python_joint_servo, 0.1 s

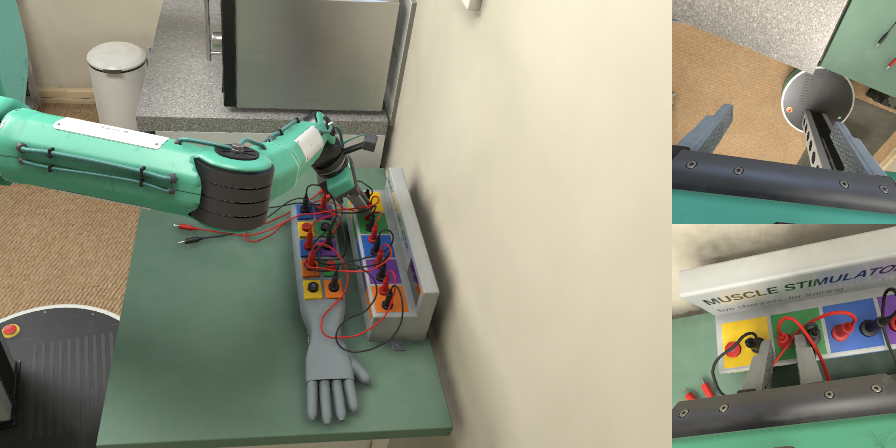R joints 88 28 -110 87 51 -62 86, 750 -158 111, 57 -11 -81, -19 -98 0, 24. L joints 117 78 -79 137 -57 110 -114, 321 329 411, 0 0 -100, 0 -100 0, 110. Torso joints 674. Camera 332 -1048 931, 28 69 -67, 95 -29 10
right.servo_j([1.533, 0.492, -1.912, 1.511, 0.885, -1.073, 1.507])
right.gripper.move(0.024)
left.servo_j([2.046, 1.353, -1.381, 2.397, -0.996, 1.914, -1.985])
left.gripper.move(0.110)
torso.move(0.674)

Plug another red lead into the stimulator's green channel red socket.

right.servo_j([1.583, 0.520, -1.876, 1.570, 1.008, -1.133, 1.432])
right.gripper.move(0.025)
left.servo_j([2.046, 1.354, -1.381, 2.398, -0.995, 1.914, -1.984])
